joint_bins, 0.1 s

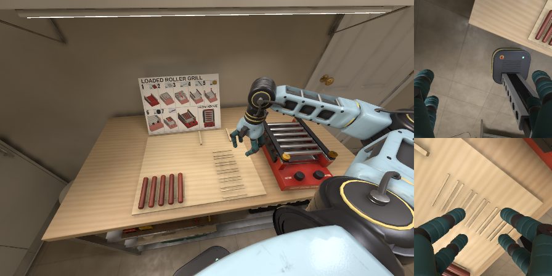R joints 77 88 -71 129 -87 94 26, 359 -330 157, 2 0 -100, -96 -27 -2, 40, tips 19 -28 131, 19 28 131, -19 27 131, -19 -28 131. L joints 6 127 22 105 134 -103 116, 350 339 388, 0 0 -100, 0 -100 0, 112, tips 19 66 131, 19 -66 131, -19 -66 131, -19 66 131. Torso joints 717. Base. Head -28 46. Camera 123 -39 559, 61 -33 -72, -48 -88 0

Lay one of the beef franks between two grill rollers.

132 107 121 122 123 128 123 91 128 128 128 128 128 128 128 128 128 128 128 128 128 128 128 128 128 128 128 255 128 128 128 128 128 128 128 128 128 128 128 128 128 128 128 128 128 128
